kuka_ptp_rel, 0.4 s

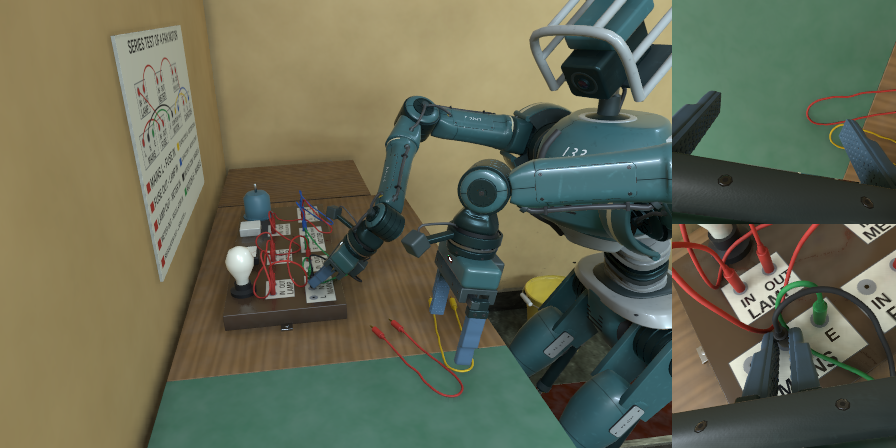R joints 106 0 -127 79 65 -69 115, 608 -36 59, 67 -28 -69, -40 -92 -1, 11. L joints -25 121 27 108 -69 71 -149, 442 358 175, 19 0 -98, 0 -100 0, 110. Torso joints 320. Base. Camera 641 956 595, -8 -92 -38, -99 10 -5

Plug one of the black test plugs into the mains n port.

R: PTP_REL {A1 -0.14, A2 0.00, A3 0.07, A4 -0.09, A5 -0.13, A6 -0.04, A7 -0.02}
R: GRIP(0.0)
L: PTP_REL {A1 0.08, A2 -0.03, A3 0.00, A4 0.01, A5 0.02, A6 0.06, A7 -0.01}
